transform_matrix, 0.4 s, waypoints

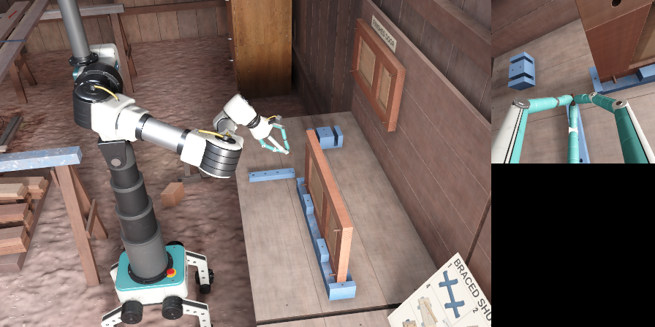R 604 32 935, 58 18 -80, -55 -64 -54, 3, tips 0 -8 199, 7 4 199, -7 4 199. Base. Camera 379 -1345 1972, 4 79 -62, 99 -9 -5
matrix: 0.606 -0.549 0.576 0.604 -0.748 -0.639 0.179 0.032 0.270 -0.539 -0.798 0.935; gripper: 0.003; thumb: 0.000 -0.008 0.199; index: 0.007 0.004 0.199; middle: -0.007 0.004 0.199
base: 0.000 0.000 0.000

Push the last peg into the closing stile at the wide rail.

matrix: 0.358 -0.276 0.892 0.588 -0.785 -0.606 0.128 -0.018 0.505 -0.746 -0.434 0.986; gripper: 0.000; thumb: 0.000 0.002 0.195; index: -0.008 -0.004 0.193; middle: 0.006 -0.004 0.193
